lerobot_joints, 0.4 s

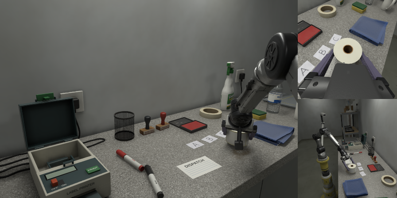R joints 43 -10 65 77 -90 13 102, 363 -411 49, 38 -66 -65, -87 -50 0, 79. Camera -57 316 407, 77 -57 -28, -59 -81 2
{"j1.pos": 42.9, "j2.pos": -10.4, "j3.pos": 65.2, "j4.pos": 76.7, "j5.pos": -90.3, "j6.pos": 12.9, "j7.pos": 101.6, "grip.pos": 99}

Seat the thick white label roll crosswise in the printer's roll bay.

{"j1.pos": 40.2, "j2.pos": 3.2, "j3.pos": 29.4, "j4.pos": 96.0, "j5.pos": -55.3, "j6.pos": 16.6, "j7.pos": 71.4, "grip.pos": 50}
